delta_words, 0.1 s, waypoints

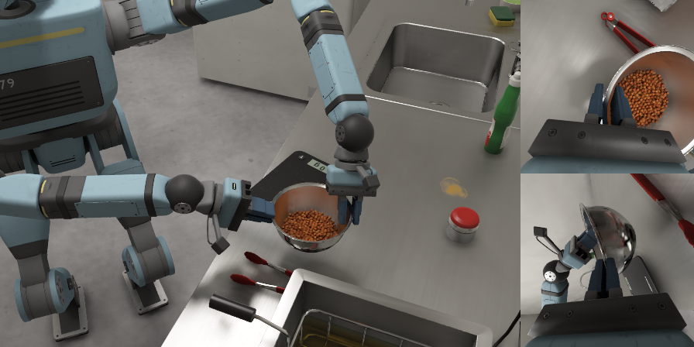R 5 830 808, 94 35 5, -35 94 -2, 3. L 171 849 811, -5 86 -50, -100 -6 0, 16. Camera 956, -1 67 74, 100 1 0

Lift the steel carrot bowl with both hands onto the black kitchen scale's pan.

R left 4 up 19 away 51 tipaway 0 close 3 L left 6 up 20 away 58 tipaway 0 close 16
